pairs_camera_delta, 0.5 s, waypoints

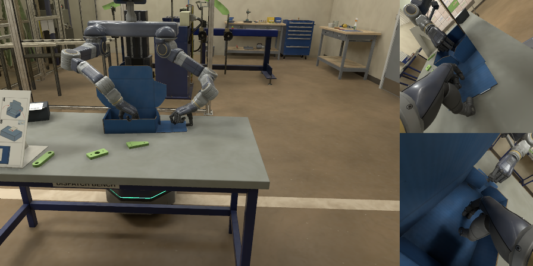R -361 -43 1549, -14 89 44, 96 0 30, 30, tips 15 24 125, 23 68 126, 6 68 125, -10 40 66, -21 39 59. L -100 -37 1588, -18 91 37, 98 13 16, 32, tips 16 -14 108, 16 -78 107, 6 -44 74, -10 -41 66, -21 -39 60. Base. Camera 601, 2 -92 -40

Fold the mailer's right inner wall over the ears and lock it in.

R: position x=+0 y=+15 z=+7 rotation rx=+0.1 ry=-0.6 rz=+1.3 grip=+20 thumb thumb_x=+0 thumb_y=+0 thumb_z=-1 index index_x=+3 index_y=+18 index_z=+1 middle middle_x=-1 middle_y=+23 middle_z=+5 ring ring_x=+0 ring_y=+0 ring_z=+0 little little_x=+0 little_y=+0 little_z=+0 | L: position x=-11 y=-23 z=-11 rotation rx=+0.1 ry=+0.0 rz=+0.7 grip=-16 thumb thumb_x=+0 thumb_y=-7 thumb_z=-4 middle middle_x=+0 middle_y=+0 middle_z=-1 little little_x=+0 little_y=+0 little_z=+0 | base forward=+0 left=+0 turn_left=+0.0
